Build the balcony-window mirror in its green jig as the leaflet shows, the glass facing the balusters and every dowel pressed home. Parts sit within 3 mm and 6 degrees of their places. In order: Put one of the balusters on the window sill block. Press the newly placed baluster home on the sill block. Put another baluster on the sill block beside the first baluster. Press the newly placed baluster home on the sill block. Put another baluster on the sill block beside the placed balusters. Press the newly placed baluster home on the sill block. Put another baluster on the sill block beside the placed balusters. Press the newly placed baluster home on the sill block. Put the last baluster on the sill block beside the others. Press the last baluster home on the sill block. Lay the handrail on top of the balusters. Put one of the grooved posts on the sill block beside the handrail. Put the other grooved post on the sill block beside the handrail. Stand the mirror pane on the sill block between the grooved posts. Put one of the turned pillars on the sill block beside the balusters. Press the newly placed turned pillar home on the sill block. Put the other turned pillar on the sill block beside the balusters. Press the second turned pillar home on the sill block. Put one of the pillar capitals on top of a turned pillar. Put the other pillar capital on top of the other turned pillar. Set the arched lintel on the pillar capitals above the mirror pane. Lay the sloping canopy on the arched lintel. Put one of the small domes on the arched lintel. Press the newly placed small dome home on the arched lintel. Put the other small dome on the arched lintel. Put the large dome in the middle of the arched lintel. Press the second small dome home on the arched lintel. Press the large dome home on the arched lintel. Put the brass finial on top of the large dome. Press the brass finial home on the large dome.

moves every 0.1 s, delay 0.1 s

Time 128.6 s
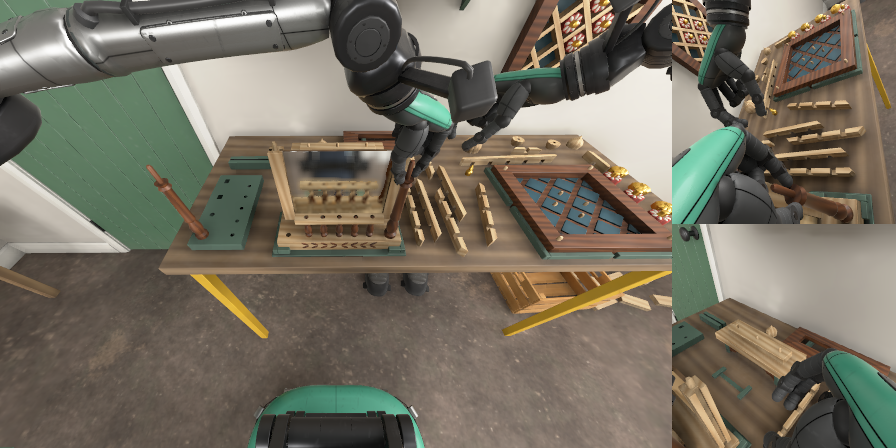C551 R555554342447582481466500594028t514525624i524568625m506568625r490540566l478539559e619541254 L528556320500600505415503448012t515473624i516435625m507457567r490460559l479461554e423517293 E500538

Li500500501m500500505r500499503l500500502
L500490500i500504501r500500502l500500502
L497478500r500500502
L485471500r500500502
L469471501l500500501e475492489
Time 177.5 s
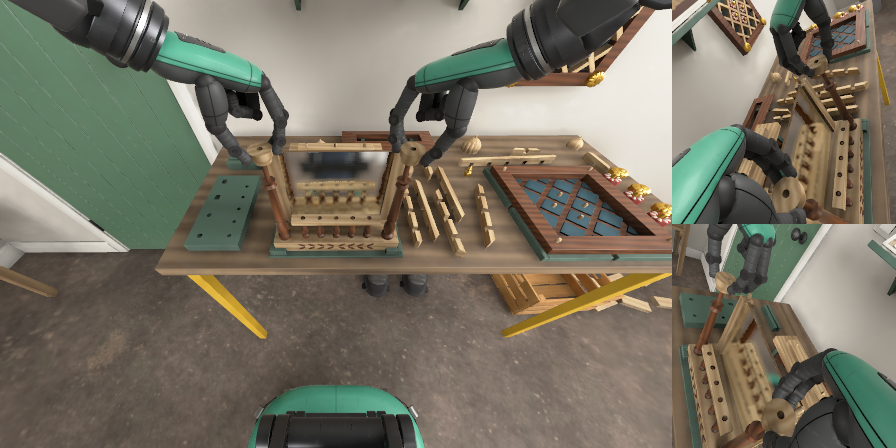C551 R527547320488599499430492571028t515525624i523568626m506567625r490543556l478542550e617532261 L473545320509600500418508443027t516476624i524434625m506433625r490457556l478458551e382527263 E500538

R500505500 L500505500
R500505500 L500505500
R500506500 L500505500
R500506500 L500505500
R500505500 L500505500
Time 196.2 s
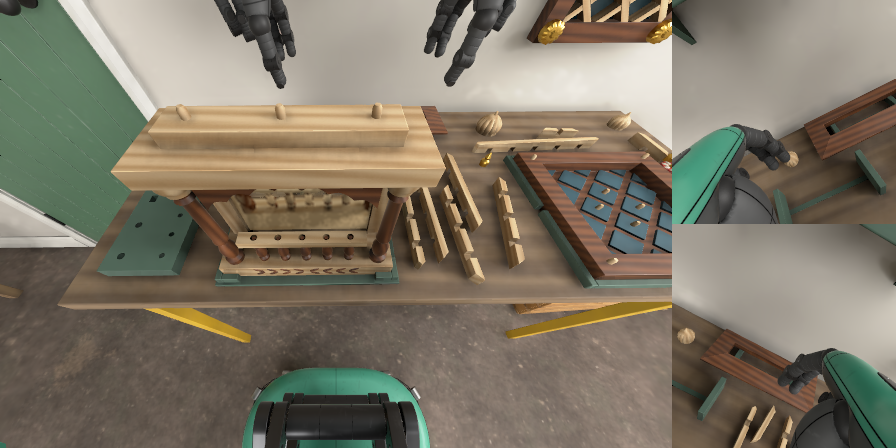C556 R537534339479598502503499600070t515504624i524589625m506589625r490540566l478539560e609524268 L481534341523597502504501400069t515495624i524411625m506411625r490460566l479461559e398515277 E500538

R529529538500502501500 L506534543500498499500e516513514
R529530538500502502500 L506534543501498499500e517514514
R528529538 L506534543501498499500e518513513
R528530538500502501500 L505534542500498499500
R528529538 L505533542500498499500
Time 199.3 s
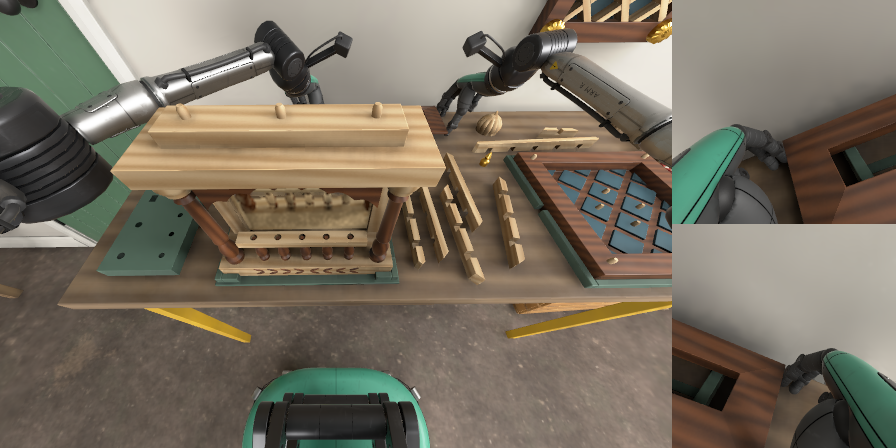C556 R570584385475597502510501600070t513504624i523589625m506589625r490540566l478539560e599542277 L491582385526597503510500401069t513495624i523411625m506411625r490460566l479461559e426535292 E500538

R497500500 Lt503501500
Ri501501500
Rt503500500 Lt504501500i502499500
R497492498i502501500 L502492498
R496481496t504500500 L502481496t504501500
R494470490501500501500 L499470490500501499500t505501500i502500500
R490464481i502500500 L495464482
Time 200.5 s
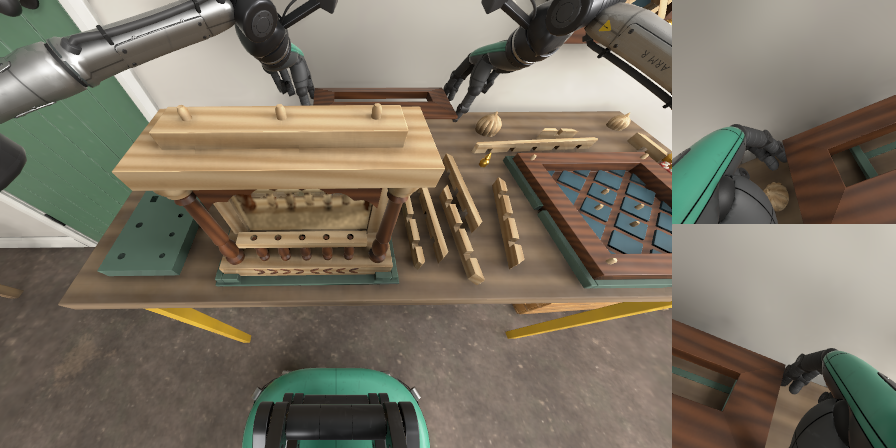C556 R563564369475597503511500599070t514505625i523590625m506589625r490540566l478539560e610536267 L483563369526597503510500401069t514495624i524411625m506411625r490460566l479461559e408527285 E500538

R479475463t502503500i501497500m500498500 L486475463t505502501i502500500
R480473464t502509500i500494500m500495500r500501498l501501498 L486474464t506502501e475489482
R481472466t502511500i500494500m500495499r500500497 L487471466e479487483
R483469468t502507500i501496500m500498500r500500497l501501497 L489467469e484487485
R486464471t502501500i501499500m500501500r500500497 L491463472t503501500i501501500m500501500e489487488
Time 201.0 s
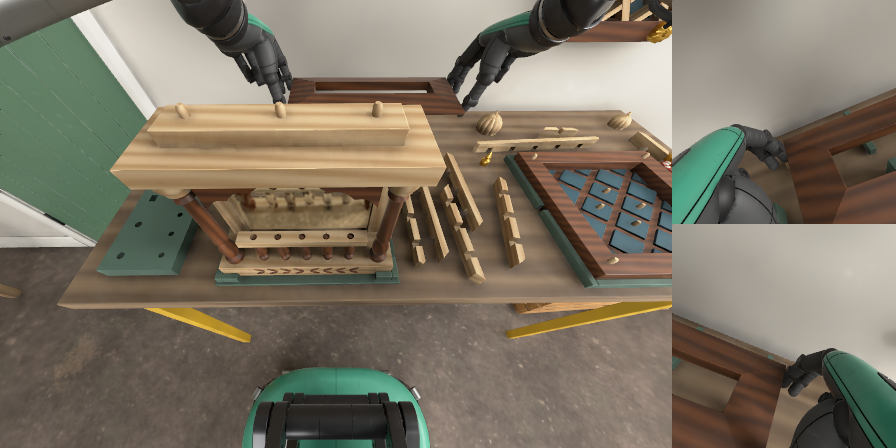C556 R554551351474597503511500599059t513512624i522587625m506584625r490540563l479540558e614532261 L475549351526597503510501400070t514496625i524411625m506411625r490460566l479461559e395522276 E500538

R488461474t502497500m500502500r500500497l500500498 L493460475t502493500i500504500m500504500r500500499l500500499e492486490
R490460476t502496500i502500500m500502500r500501498l500500498 L495460477t501485500i499508500m500508499r500500497l500500497e495484492
R490460477t502496500m500502500 L495459478t502481499i499508500m500508499l501500497
R489461476t502496500i502501500r500501501l500500501 L493461476t502490499i500504500m500503499r500500497
R486465472t502496500m500502500r500500502e497483502 L490464472t502500500i501499501m500498501r500500497l501499497
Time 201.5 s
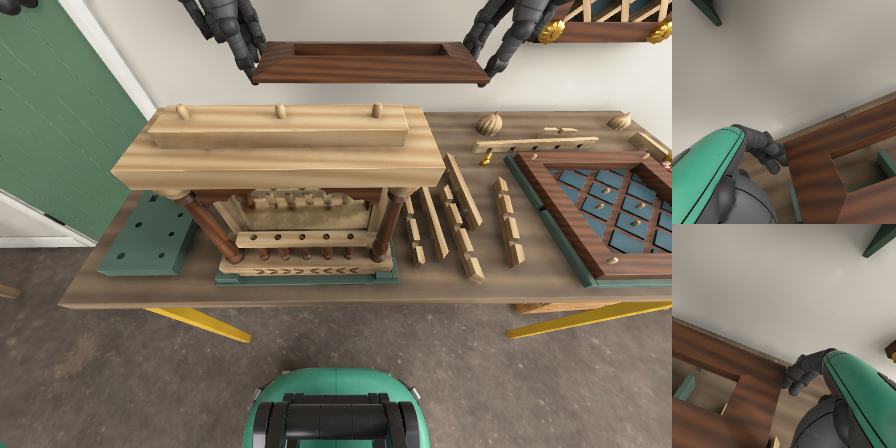C556 R549533340474597503511500599061t513510624i522587625m507587625r490541560l479540555e614526261 L471531340526597503510500400052t514484625i522417625m506418624r490460563l479461557e392516272 E500538

R482470467i501502500r500500502 L486470468t501507500i501497500m500495501
R480478465r500500502l501500501 L484478467t501508501i502497500r500500497l500500498
R480486466l501499501 L483485468t501508500i502497500m500497500r500499498l500499499
R483492472500500500500t502497500l500499501 L486490474t502507500i502497500m500498500r500499499
R487495480r500500501l500500501 L490494481t502506500i501497500m500498500r500499501l500500501
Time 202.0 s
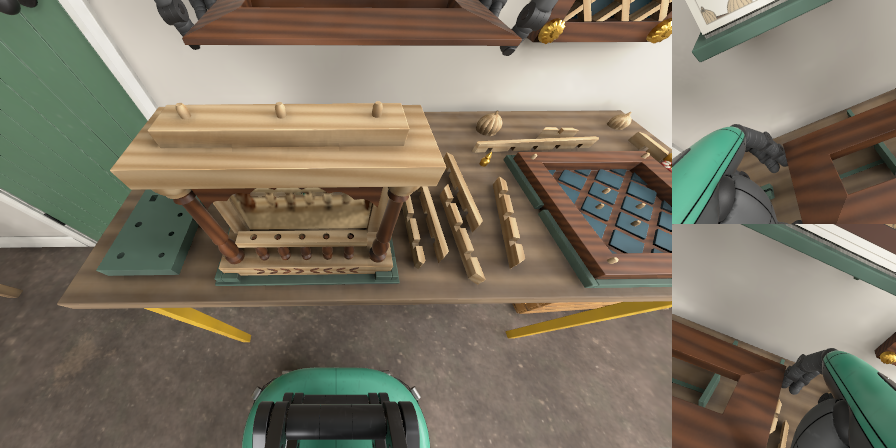C556 R542520324474597503511499599065t513508624i522588625m507589625r490541563l479540557e614520262 L463518325526597503510500400057t513487625i522415626m506414625r490460559l479460554e386513264 E500538

R492496488 L495497489r500500503l500501502
R496498495499499500500 Lt502504500l500501503
L501499498i501497500m500499500r500500503
Rr500499501 L502499499500501500500l500500502
Rl500500501 Lt503503500
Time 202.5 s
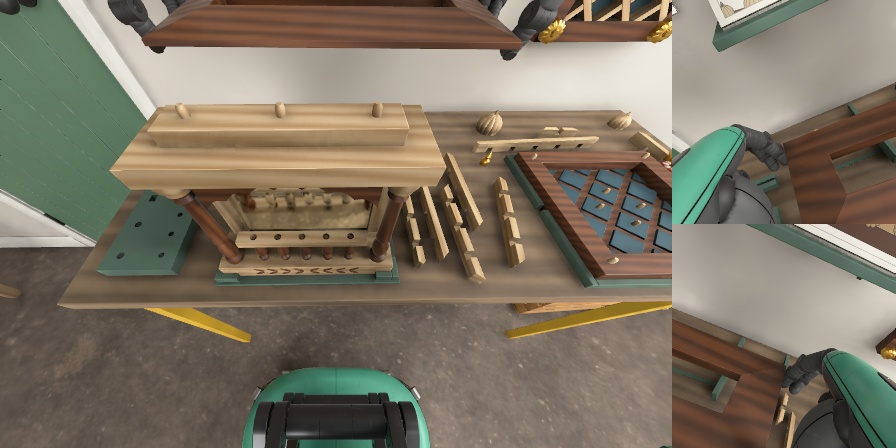C556 R538519319474597503511500599067t513507624i522588625m507589625r490541564l479539558e613519262 L459517320526597503510500400063t512491624i522414626m506412625r490459562l479461556e383513260 E500538

hold
R498499499 L501499499r500501501
Ll500500501 B495502500
B484506501
B469512502
B458517503
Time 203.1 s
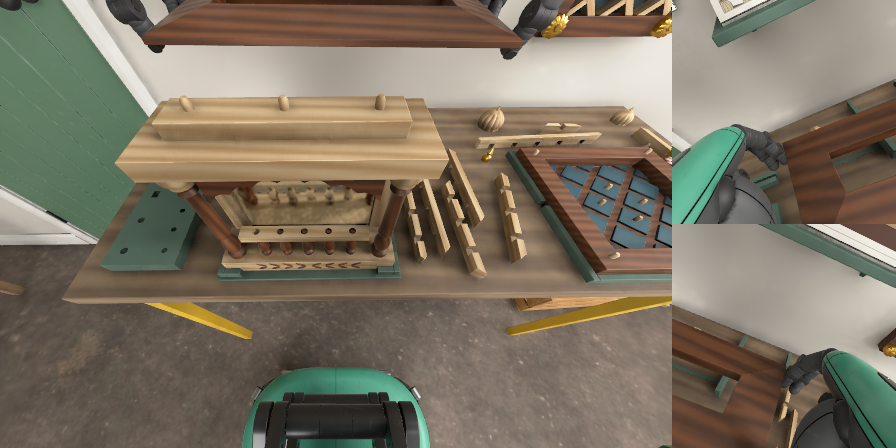C557 R538519319474597502511501599067t513507624i522588625m507589625r490540565l478539559e612518261 L459517320525597502509499400065t512492624i522413626m506412625r490460564l478461558e383513259 E500538

B453518503
B457516502
B469512501
B484507501
hold
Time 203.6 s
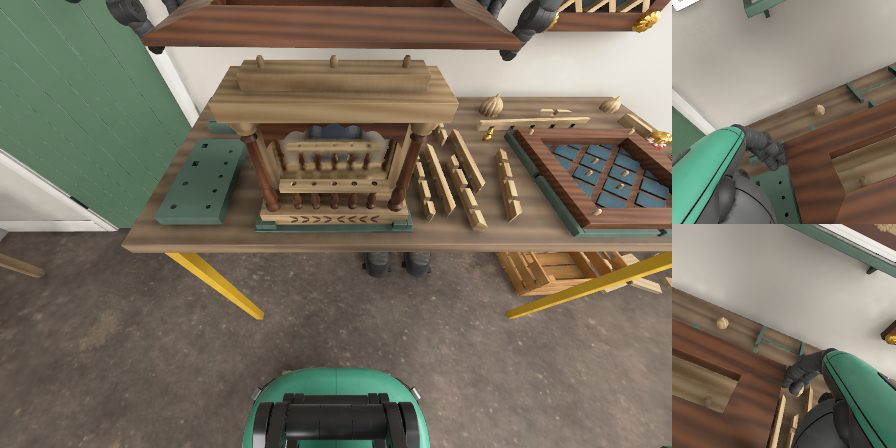C556 R538518319474597504511499599067t513507624i522588625m507589625r490540565l478539559e614519264 L459516320526597503509501400065t512492624i522413626m506412625r490460564l478461558e384514262 E500538

hold
hold
hold
hold
hold
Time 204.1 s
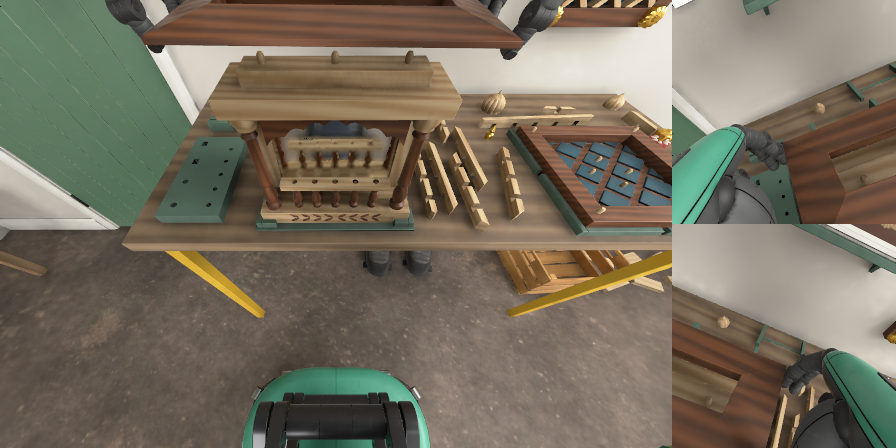C556 R538518319474597503511500599067t513507624i522588625m507589625r490540565l478539559e613519263 L459517320526597503509500400065t512492624i522413626m506412625r490460564l478461558e383514261 E500538

hold
hold
hold
hold
R499505499 L502505499
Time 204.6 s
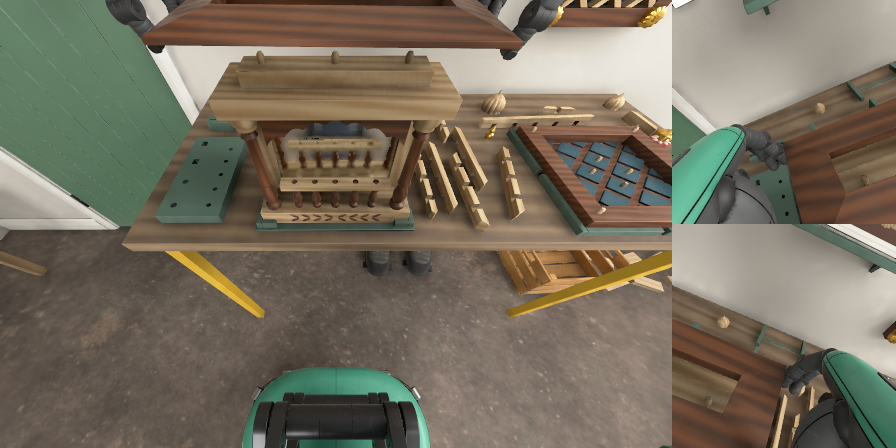C556 R538518319474597503511500599067t513507624i522588625m507589625r490540565l478539559e613519262 L459517320526597502509500400065t512492624i522413626m506412625r490460564l478461558e383514260 E500538

R499511499 L502511499
R499512499 L502512500
R499509499 L502509499
R499505499 L502505499
hold
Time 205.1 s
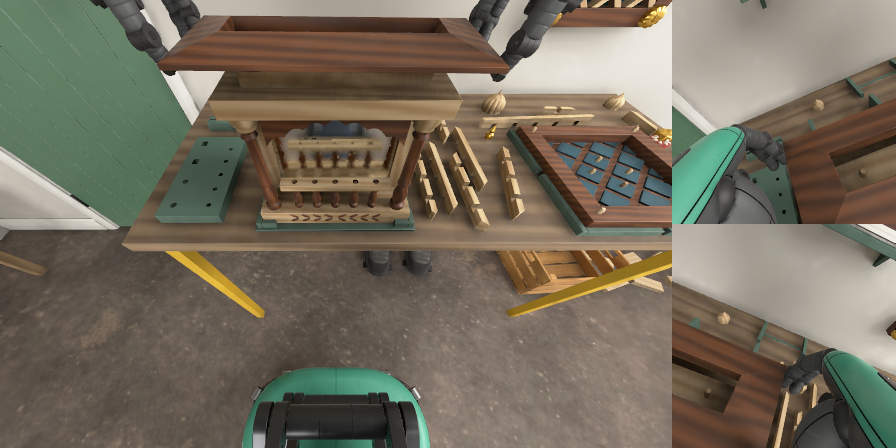C556 R538523319474597503511500599067t513507624i522588625m507589625r490540565l478539559e614521261 L460521320525597502509500400065t512492624i522413626m506412625r490460564l478461558e382515259 E500538

hold
hold
R498503502496499500500 L501504501496500499500
R499506504492499500500 L502508502492500499500
R499507505490499500500 L502508502490500499500
R498505503491499500500 L502504502491500500500
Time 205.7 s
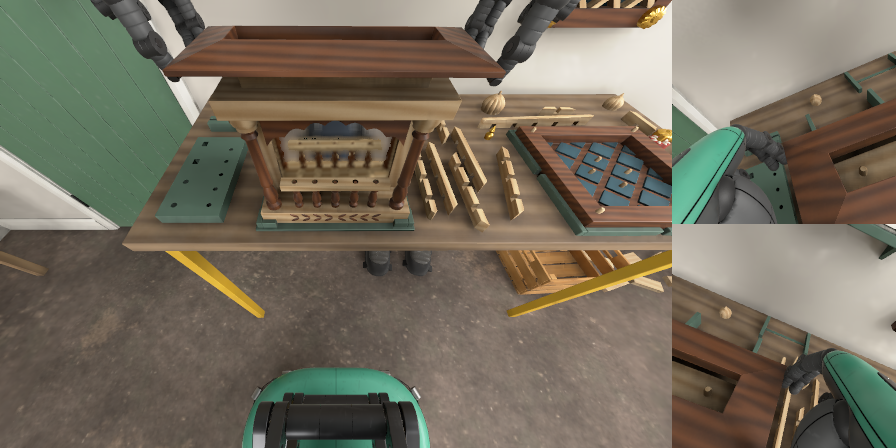C556 R539525319474597496511507599067t513507624i522588625m507589625r490540565l478539559e613521263 L460524320526596495509493401065t512492624i522413626m506412625r490460564l478461558e384516261 E500538

R498503501 L501503500494500500500
R498503499 L501503499
R499502497 L502502497
R499501497 L502501496501500500500
R499502497503499500500 L502502497504500500500
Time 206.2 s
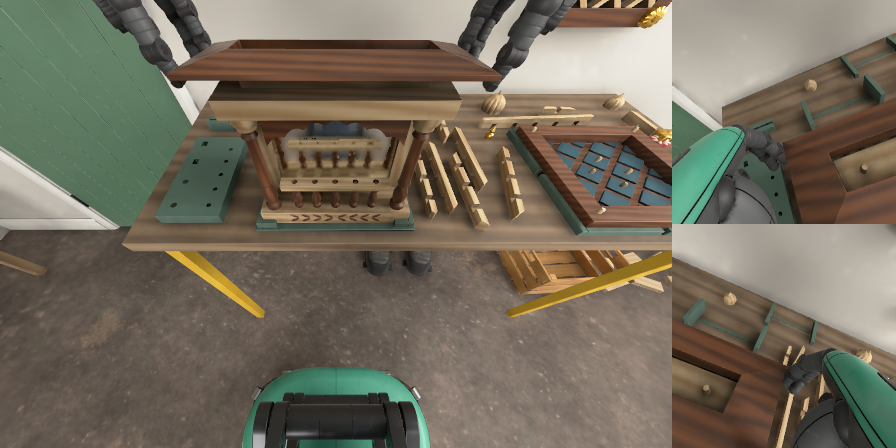C556 R539527320474596489511514599067t513507624i522588625m507589625r490540565l478539559e612521264 L460526320526596489510486402065t512492624i522412626m506412625r490460564l478461558e384516262 E500538

R498504498507499500500 L501504498507500500500
R498505498509500500500 L501505498508501500500
R498506499508500500500 L501506499508501500500
R498506499 L502506499
R499506500 L502506500
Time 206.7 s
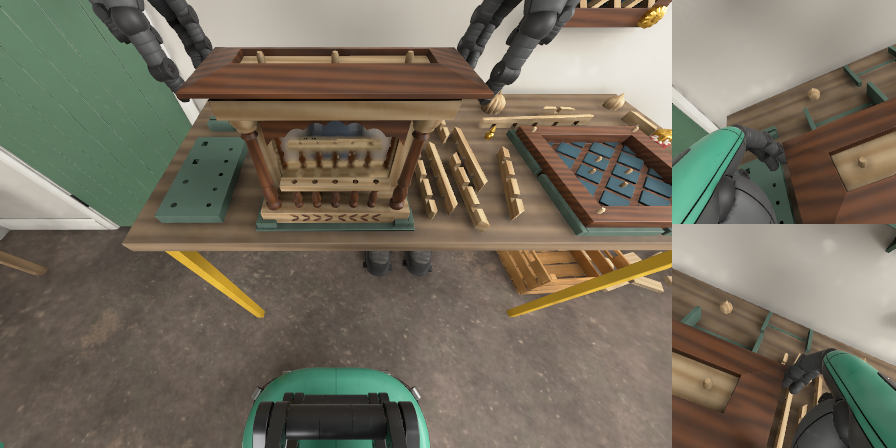C556 R538529319475597500511503599067t512506624i522588625m507589625r490540565l478539559e615523260 L460528320526597499510496401065t512492624i522412626m506412625r490460564l478461558e381518259 E500538

hold
R498501499
R498500499
L501500499
R499500500t503499500 Lt503502500m500499500r500500501
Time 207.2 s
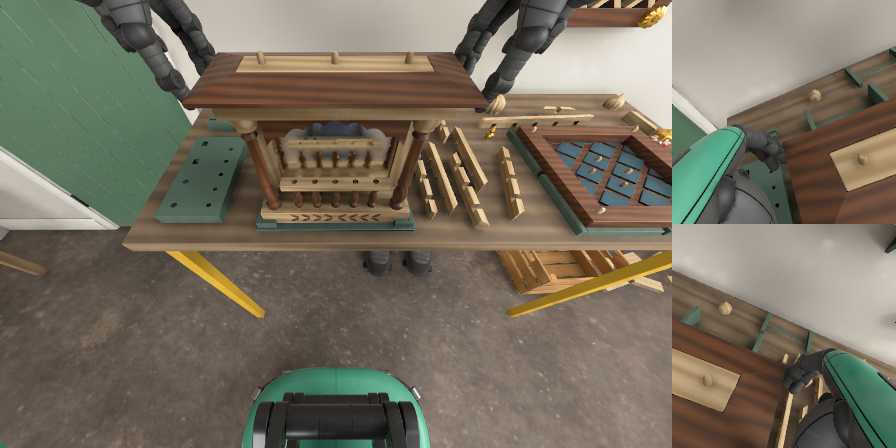C556 R539531319475597501511502599067t512506624i522588625m507589625r490540565l478539559e615524259 L460530320526597500509498400066t512493624i522412626m506412625r490460564l478461558e381519258 E500538

R503499499t503498500i502502500m500501500 L497499499t503503500i502498500m500498500
R507499499t503496500i502503500m500503500r500500501 L493498499t503505500i502496500m500497500l501500501
R509499500t502495500i501504500m500504500l500500501 L491498500t502506500i501495500m500496500r500500501
R508499500t500496500i500503500m500504500 L492498500
R505499500 L495499500
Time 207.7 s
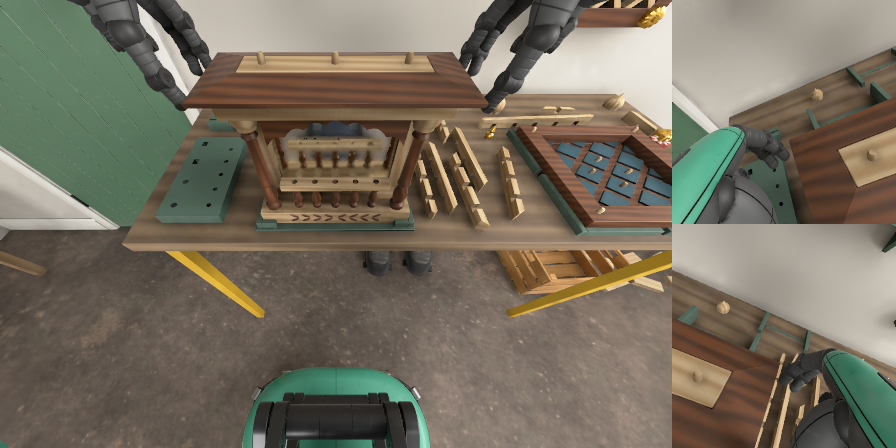C556 R541531319475597501510502599075t515502624i524592625m507592625r490540566l478539559e617524258 L457529320526597500509498400075t515498624i524407626m506408625r491460566l479461559e380519257 E500538

hold
hold
hold
R500489499 L500490499
R500479499 L500480499
R500473500 L500473500e504488505
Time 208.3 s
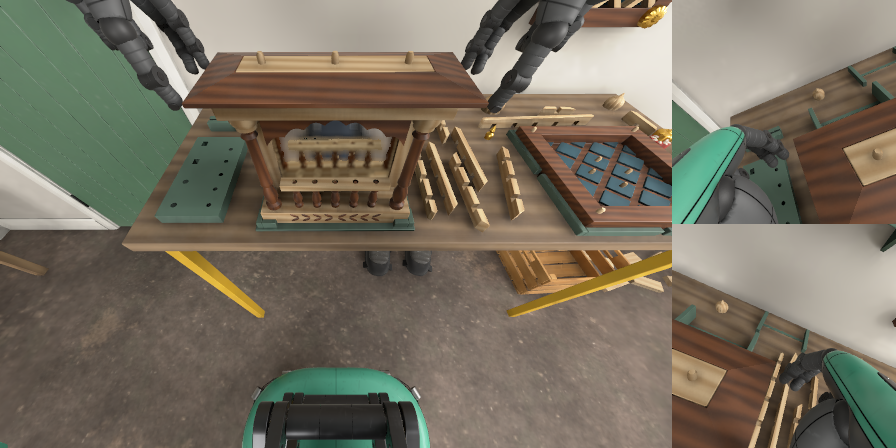C556 R542528319475597500510502599078t515501624i524593625m507593625r490540566l478539560e616523258 L456527320526597500509498400077t515499624i524407626m506407625r491460566l479461559e380518257 E500538

R500473499 L500473500
R500477499 L500478499
R500485500 L500486499
R500492501 L500492500
hold
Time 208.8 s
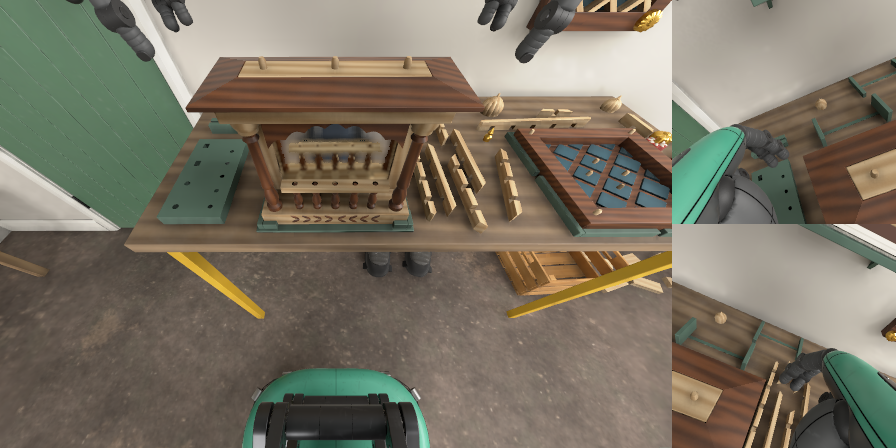C556 R542518320475597500510502599078t515501624i524593625m507593625r490540566l478539560e614520261 L456517320526597500509498400077t515499624i524407626m506407625r491460566l479461559e382515259 E500538

hold
hold
R500496498501500500500 L500496499501500500500
R500487497e497496502 L500488498e504503507
R500478497501500500500e495490502 L500478497501500500500e508501512
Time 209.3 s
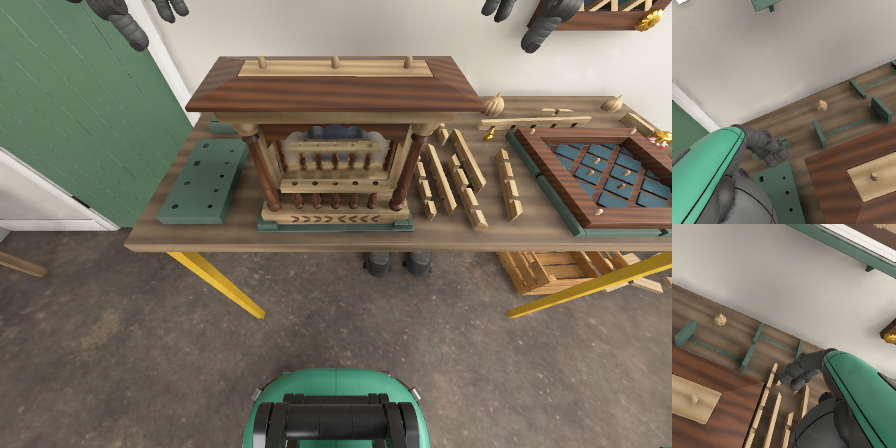C556 R542517319475597501510502599078t515501624i524593625m507593625r490540566l478539560e614519262 L456516320526597501509498400077t515499624i524407626m506407625r491460566l479461559e383515260 E500538

R500473498e493484501 L500473498e511497512
R500475499e494482499 L500475499e512494510
R500479501e496481497 L501480501e511493507
R500489503e498486495 L501489503499500500500e510498505
R500498504499500500500 L500498503e509506506
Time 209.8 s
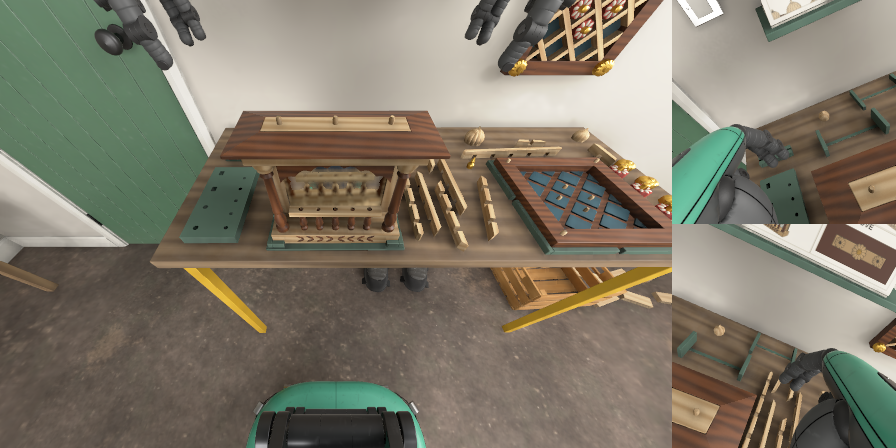C552 R542520327475597501510501599078t515501624i524593625m507593625r490540566l478539560e610526269 L456519327526596501509499400077t515499624i524407626m506407625r491460566l479461559e389529273 E500538

R500501502 L500502502e506508505
L500503501e502506503
hold
L500497499500500500500
hold
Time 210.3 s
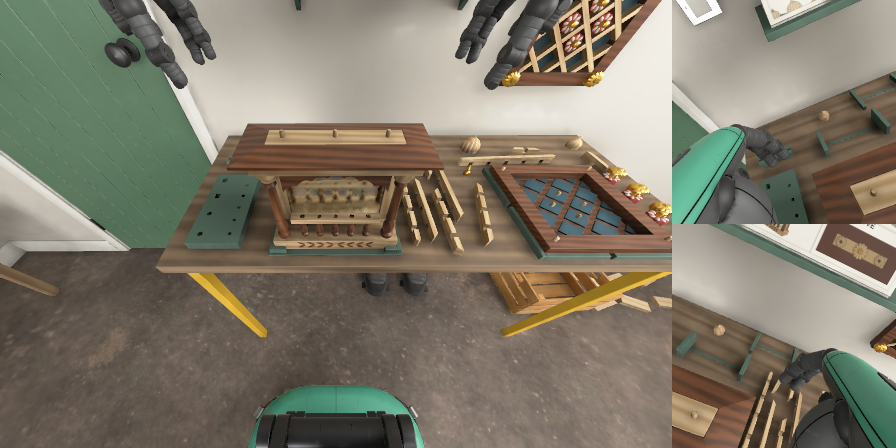C551 R542522328475597501510502599078t515501624i524593625m507593625r490540566l478539560e610528269 L456521328527596501509498400077t515499624i524407626m506407625r491460566l479461559e391533275 E500538

L500499499 B504500500
B512499500
B520498499
B526497499
B531496499
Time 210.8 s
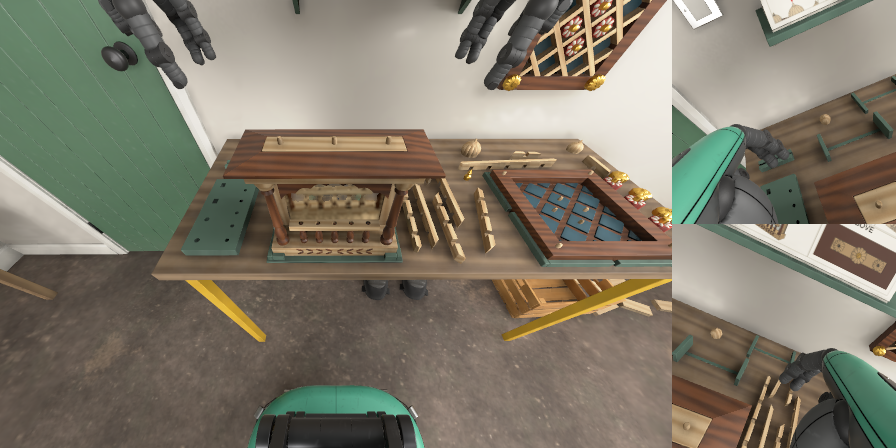C551 R542522328475597501510502599078t515501624i524593625m507593625r490540566l478539560e610528270 L456521328527596501509498400077t515499624i524407626m506407625r491460566l479461559e391533275 E500538

B533496500
B533496500
B530497499
L500499499 B526497499
B519498499
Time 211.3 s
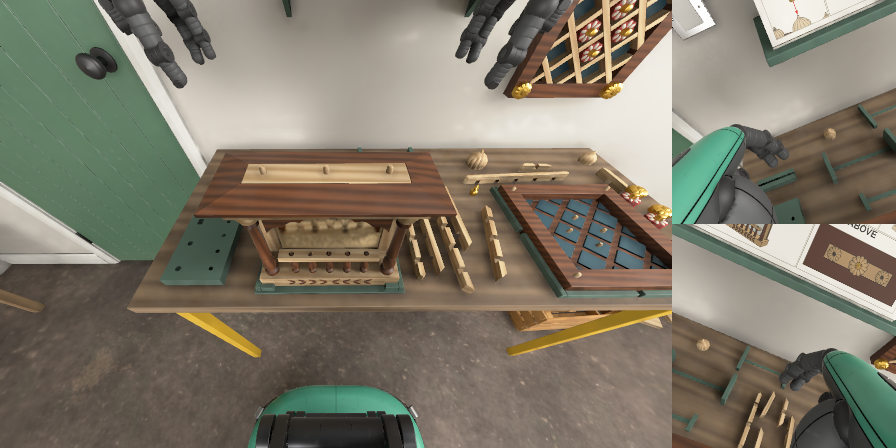C551 R542522328475597501510502599078t515501624i524593625m507593625r490540566l478539560e610527268 L456521328526596500509498400077t515499624i524407626m506407625r491460566l479461559e390532273 E500538

B511499500
hold
hold
hold
hold
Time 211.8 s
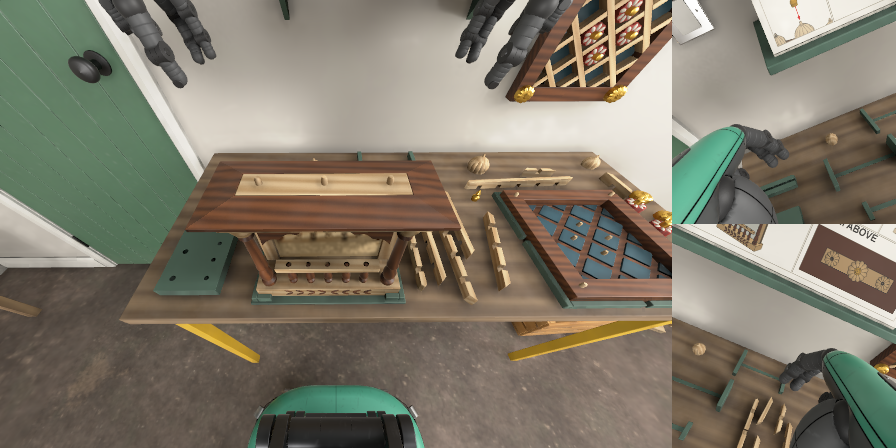C551 R542522328475597501510502599078t515501624i524593625m507593625r490540566l478539560e610528270 L456521328527596501509498400077t515499624i524407626m506407625r491460566l479461559e391533275 E500538

hold
hold
hold
hold
L503508507500502500500t500493500i500504500m500506500e498500498
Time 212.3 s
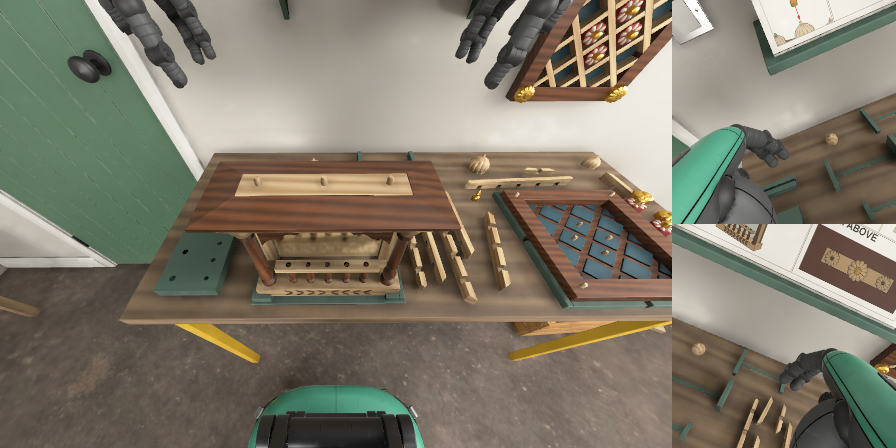C551 R542522328475597501510502599078t515501624i524593625m507593625r490540566l478539560e610528270 L456521328527596501509498400077t515499624i524407626m506407625r491460566l479461559e391533275 E500538

L507517515501505501500t500489500i500510500m500511500e497501497
L511527524501507501500t500494500i500510500m500510500e500506500
L513532530502509501500t500495500i500503500m500505500
L515537533502510502500t500497500i500503500m500502500
R500500500 L516538533502510502500t500490500i500504500m500504500r500500499
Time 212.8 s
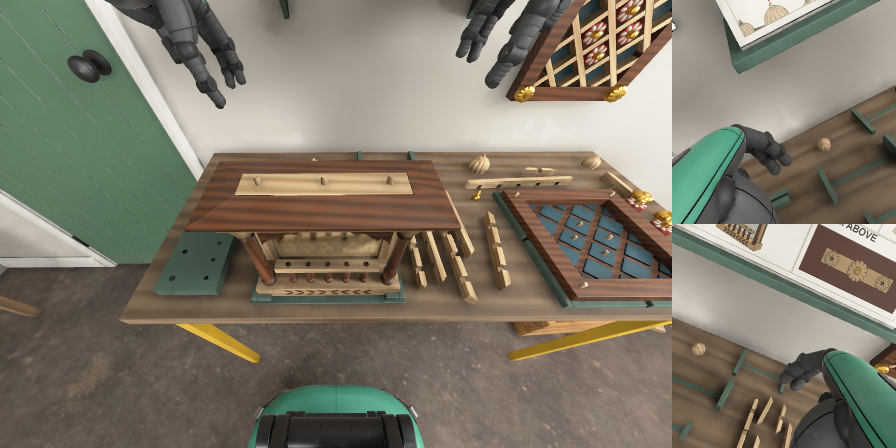C551 R542522328475597501510502599078t515501624i524593625m507593625r490540566l478539560e610527269 L461533339525597499498499400058t515490624i524416626m506418625r491460566l479461559e391535275 E500538

L516538533502510502500t500499500i500501500m500501500r499500500e514521510
L515537533502510501500t500494500i500503500m500503500
L516537533503510501500t500503500i500500499m500499500
L516538534503509502500
L516538534503509502500i500499500m500498500
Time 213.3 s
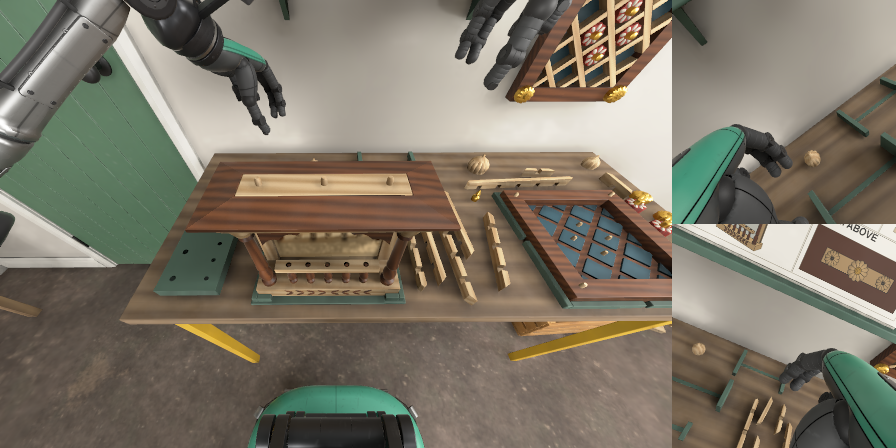C551 R542522328475597501510502599078t515501624i524593625m507593625r490540566l478539560e610528269 L470553357521598497479502402050t515485624i524420625m506420625r490460566l479461559e399544281 E500538

L516537533502510501500
L515538533502510501500
L515537534503510502500
L515537533503510502500
L515535531503509502500
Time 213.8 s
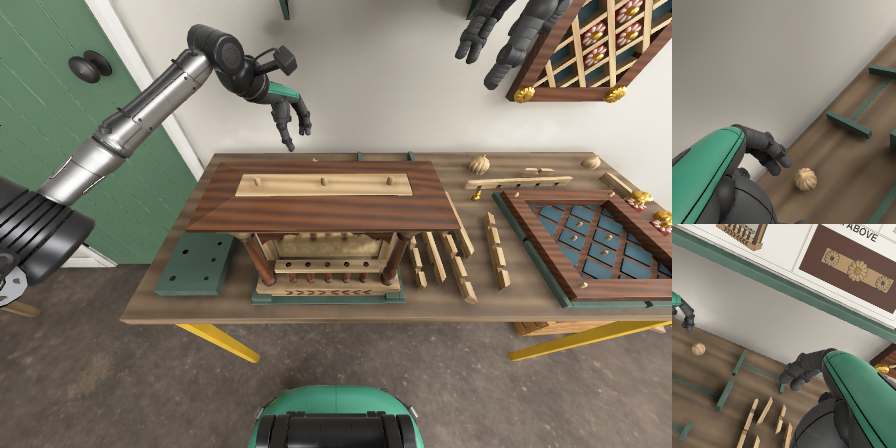C551 R542522328475597501510502599078t515501624i524593625m507593625r490540566l478539560e610528269 L478572375517598496461503408054t515487624i524419626m506419625r490460566l479461559e411550287 E500538

L513531528503508501500
L511525523502507501500
L508518517502505501500
L505511511
L502505505501501500500
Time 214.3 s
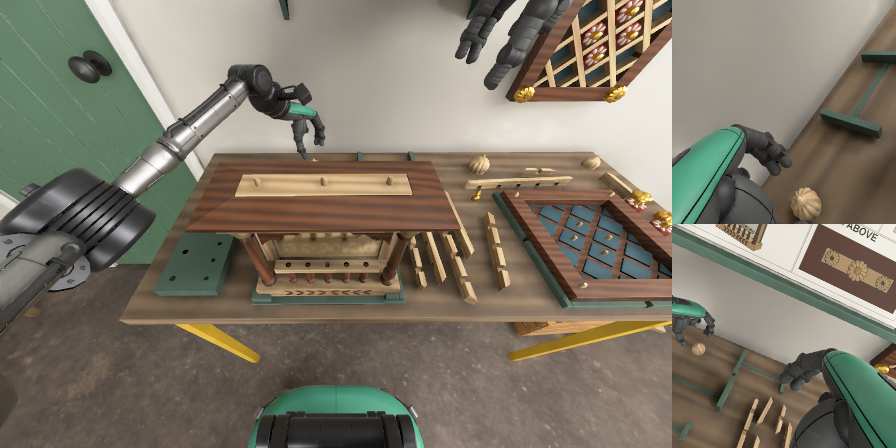C551 R542522328475597501510502599078t515501624i524593625m507593625r490540566l478539560e610528269 L483586387515599497450505414054t515487624i524419626m506419625r490460566l479461559e427551293 E500538

L501501502
hold
hold
L499509501501500500500
L499518502501499500500
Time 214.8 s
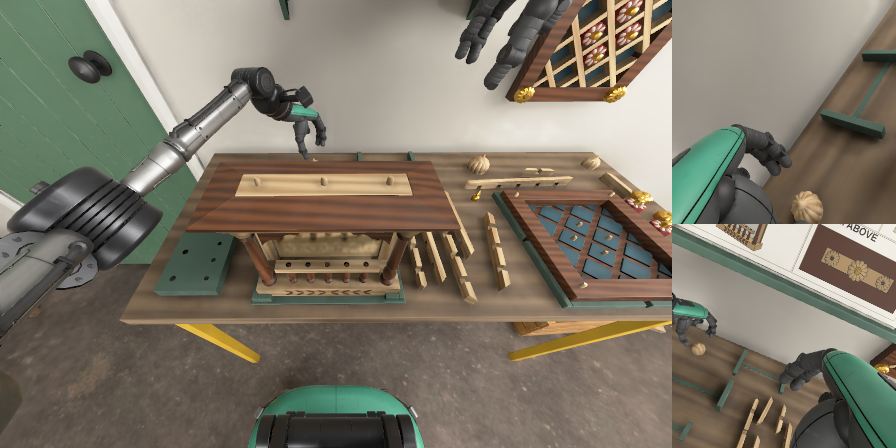C551 R542522328475597501510502599078t515501624i524593625m507593625r490540566l478539560e610528269 L484587388515599498449505414054t515487624i524419626m506419625r490460566l479461559e429551293 E500538

L499524502
L500523501
L500520501501500500500
L500516500t500497500i500503500m500503500
L500509500t500495500i500505500m500505500
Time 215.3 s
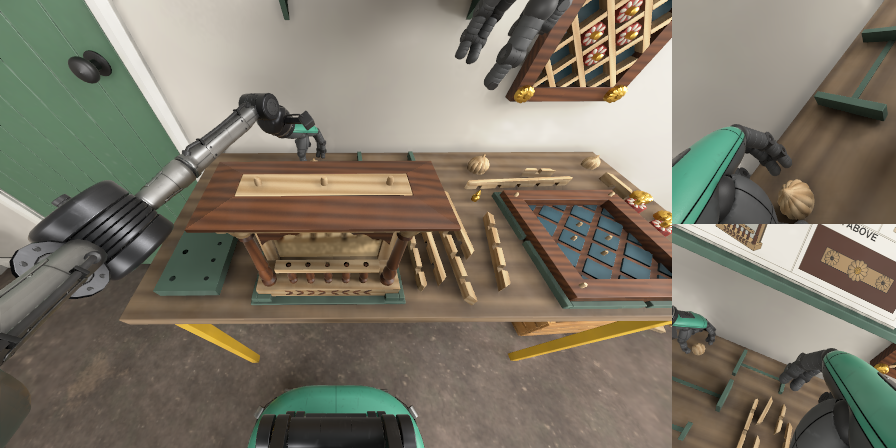C551 R542522328475597501510502599078t515501624i524593625m507593625r490540566l478539560e610528269 L483599389515599499450506414053t515487624i524419626m506419625r490460566l479461559e431556292 E500538

L500504500t500495500i500505500m500505500
Lt500496500i500505500m500505500
Lt500496500i500505500m500505500
Lt500496500i500505500m500505500
Lt500496500i500506500m500505500
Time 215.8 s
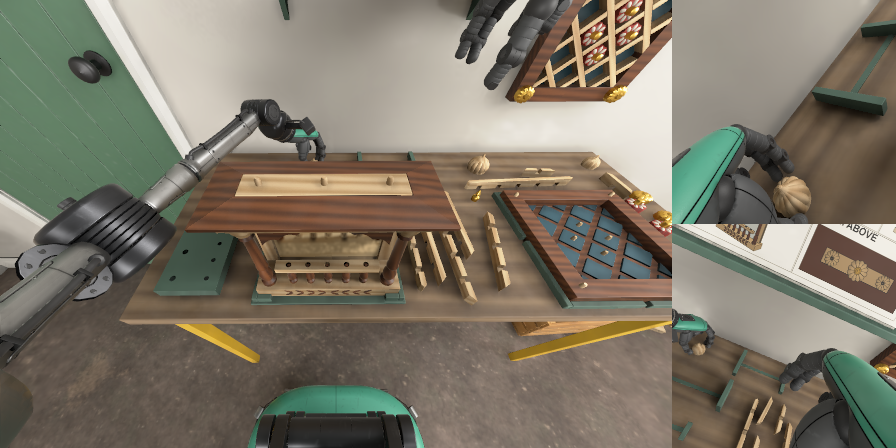C551 R542522328475597501510502599078t515501624i524593625m507593625r490540566l478539560e610528269 L483601389515599499450506414039t515481624i524427626m506427625r490460566l479461559e431557292 E500538

Lt500496500i500506500m500505500
Lt499501500i500506500m500501500
Lt500497499i500502499m500501499
Lt500490498i499503499m500503499r500500498l500500499
Lt501485497i499504498m500506498r500500497l500500497
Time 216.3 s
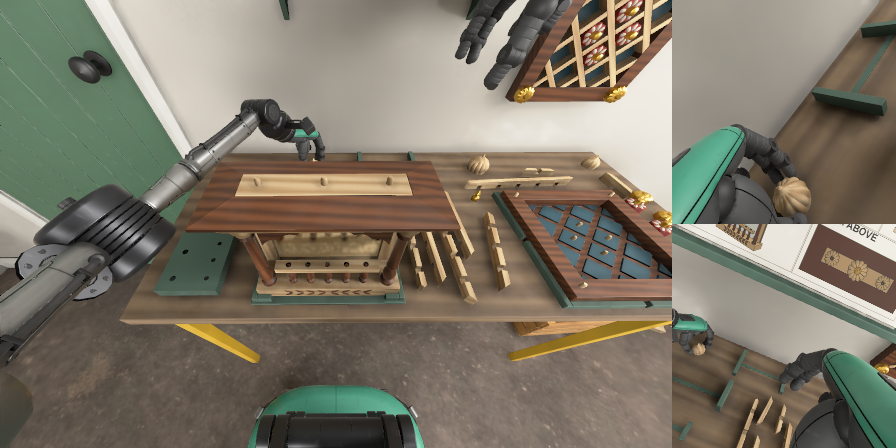C551 R542522328475597501510502599078t515501624i524593625m507593625r490540566l478539560e610528269 L483601389515599499450506414033t515479624i524432625m506430625r490460566l479461559e431557292 E500538

Lt501489498i499504499m500505499
L500498499i499505499r500500497l501500497e497497501
L500488499m500506498r500500497
L499475498t501490498l501499498
L499462490500501500500t501489498r500499497l500499498
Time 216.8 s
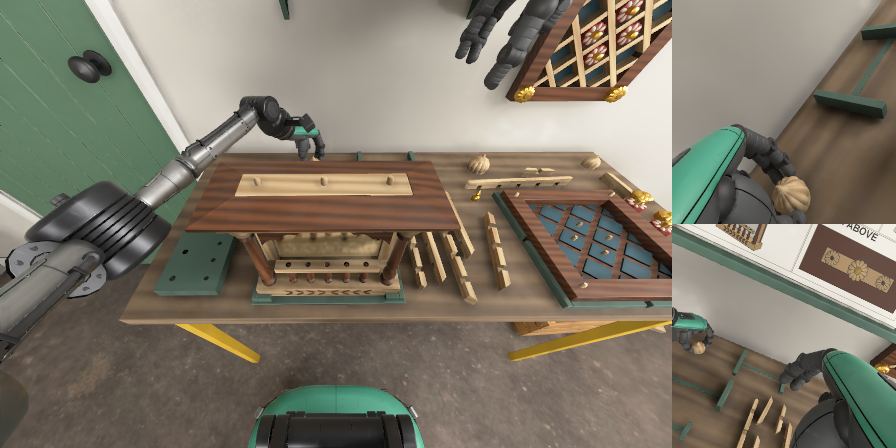C551 R542522328475597501510502599078t515501624i524593625m507593625r490540566l478539560e610528269 L483596389515599499450507414031t515478624i523432625m506431625r490460561l479460555e429554292 E500538

L499455480499502500500l500500498
L498454471499502500500t501488498i500506499r500499497l500500498
L498457464499503500500t501486497m500507498l500499498
L498460461499504500500i499507498r500499498e469492490
L498460461499504499500l500499499
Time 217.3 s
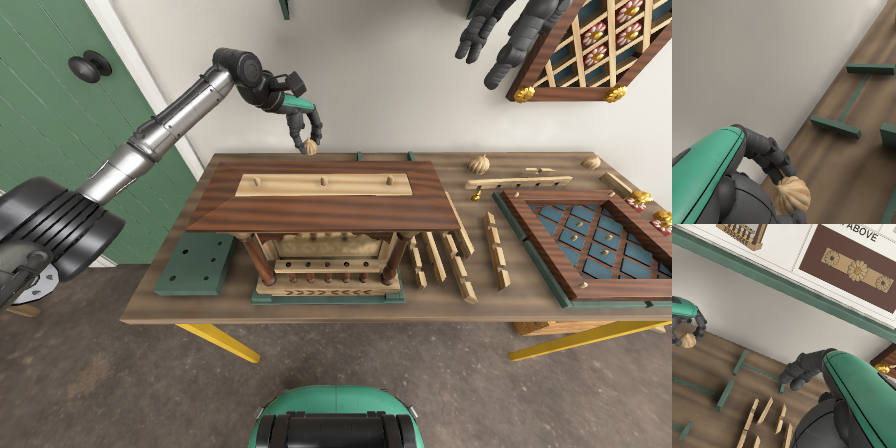C551 R542522328475597501510502599078t515501624i524593625m507593625r490540566l478539560e610528269 L482573373514599499447507416031t515478624i524432625m507431625r490459557l478459552e415551289 E500538

L497460461499504500500r500499499l500499499
L498459461499504500500
L498458461499504500500
L498459461498503500500t502486497r500499499
L497459461498503500500
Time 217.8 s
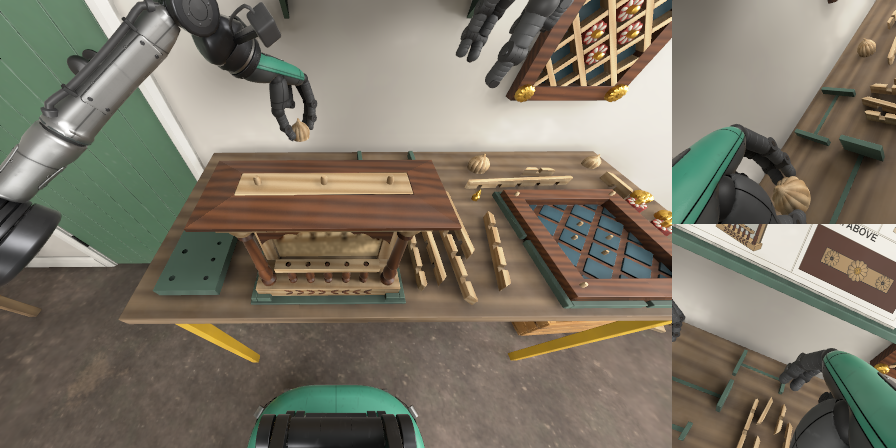C551 R542522328475597501510502599078t515501624i524593625m507593625r490540566l478539560e610527269 L481552353514599497442506419031t515478624i524432625m507431625r490458556l478458551e404546285 E500538

L497459461499504500500
L498460461499504500500
L498460462499504500500e493482497
L498465466499503500500e494482497
L498472472499503500500
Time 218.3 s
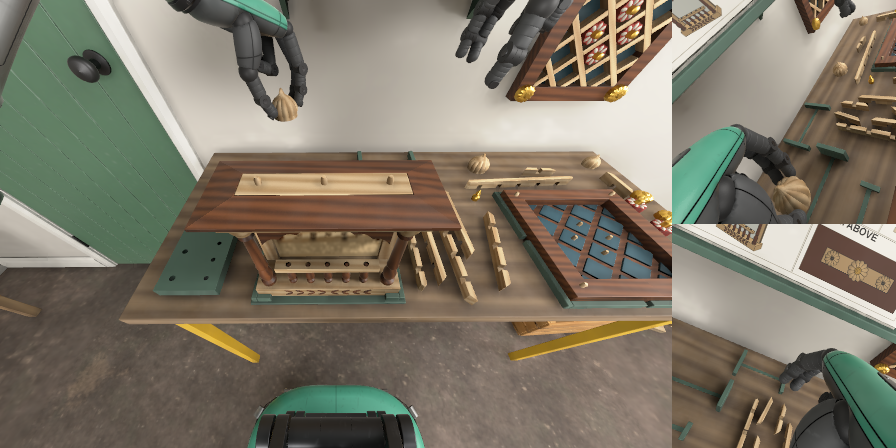C551 R542522328475597501510502599078t515501624i524593625m507593625r490540566l478539560e610528269 L480534335514599497437506422031t516478624i524432625m507431625r490457556l478458551e400540283 E500538

L499488481
L500501490
L500504496
hold
hold
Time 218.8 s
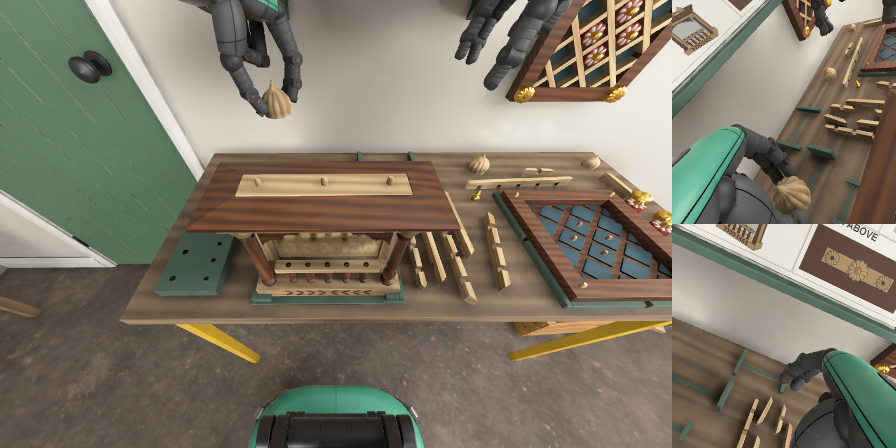C551 R542522328475597501510502599078t515501624i524593625m507593625r490540566l478539560e610528269 L479531328514599495436505424031t516478624i524432625m507431625r490457556l478458551e398537281 E500538

B499500500
B491501500
B476503500
B461506500
B453507500
B452507500
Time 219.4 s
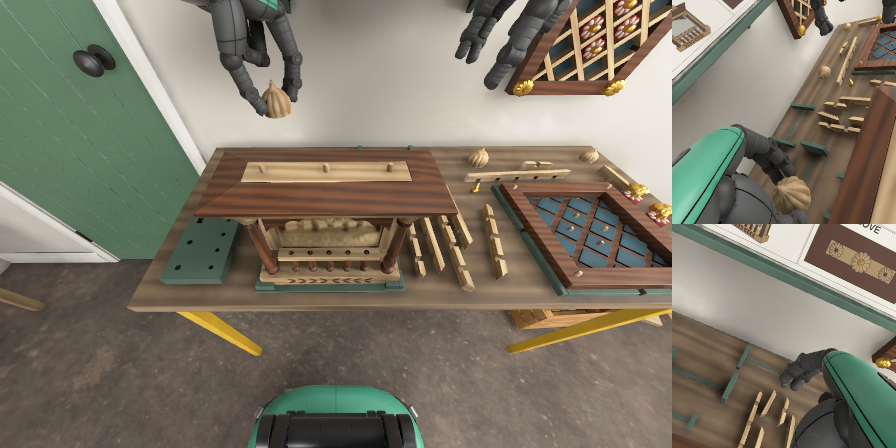C552 R542522328475597500510502599078t515501624i524593625m507593625r490540566l478539560e610527266 L479531328514599495436505424031t516478624i524432625m507431625r490457556l478458551e398537278 E500538

B459505500
B473504499
B489502500
hold
hold
